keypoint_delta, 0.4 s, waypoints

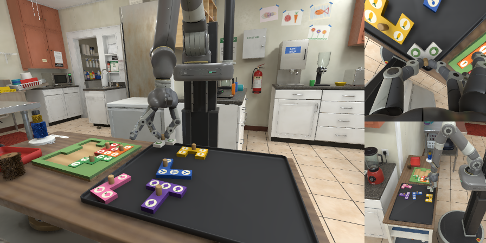R -80 224 680, -5 100 -2, -96 -5 -28, 8, tips 0 -15 175, 30 114 165, 0 16 177, -30 111 168. Base. Camera 292, -1 25 97, 100 3 0

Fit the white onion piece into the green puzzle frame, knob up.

R415470518491500498507501503t500517492i500487508m500473487r500497502 B500500500
